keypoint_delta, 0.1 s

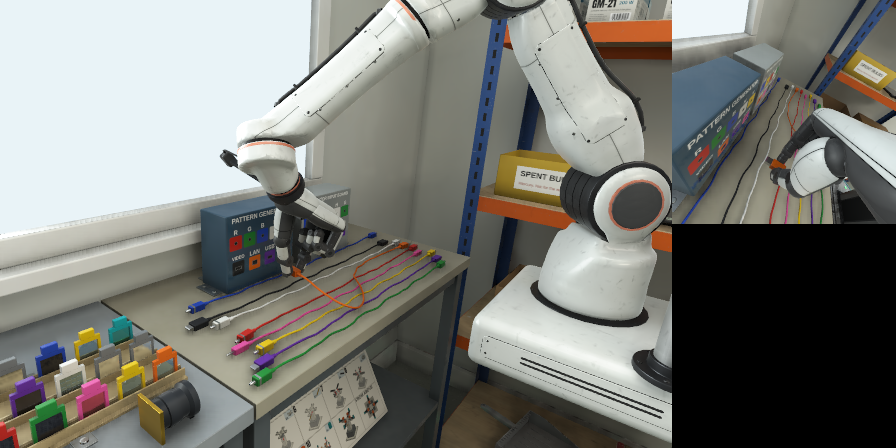R -61 348 818, -13 99 11, 67 1 74, 2, tips 24 50 177, 23 82 179, 9 64 89, -15 61 79, -31 59 72. Base. Camera 427, 2 30 95, 100 -6 0

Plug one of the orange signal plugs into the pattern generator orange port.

R498500501503501504497501497t502512497i501488496m500499501r500500500l501500500 B500500500
